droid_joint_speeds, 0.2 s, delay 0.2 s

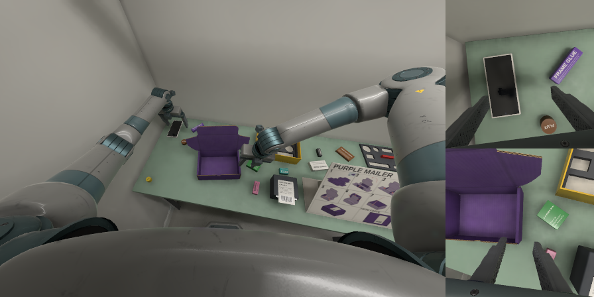R joints 87 31 -124 128 -128 58 -68, 452 -94 163, 14 17 -98, -3 -98 -17, 50. L joints 47 25 -40 58 42 -80 10, 759 329 80, 17 -2 -99, -9 -100 0, 116. Torso joints 896. Base. Head 3 57. Camera 126 4 807, 54 3 -84, 5 -100 0

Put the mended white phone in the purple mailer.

[0.00, 0.00, 0.00, 0.00, 0.00, 0.00, 0.00, 0.61, 0.08, -0.02, 0.02, -0.33, 0.04, 0.16, -0.22, 0.09, 0.000, 0.000, 0.000, 0.00, 0.00, 0.00]
